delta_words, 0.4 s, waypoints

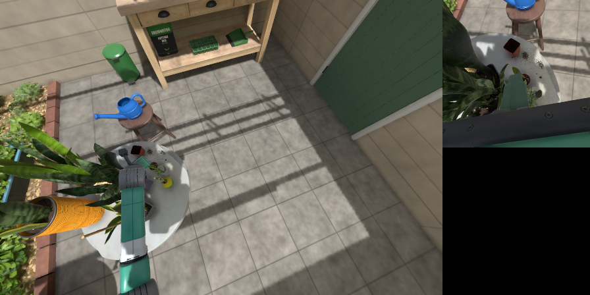R -401 679 190, -44 75 48, 74 0 68, 0. Camera 1527, 0 93 36, 100 0 0

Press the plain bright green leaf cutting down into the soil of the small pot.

R right 2 up 3 near 3 open 1
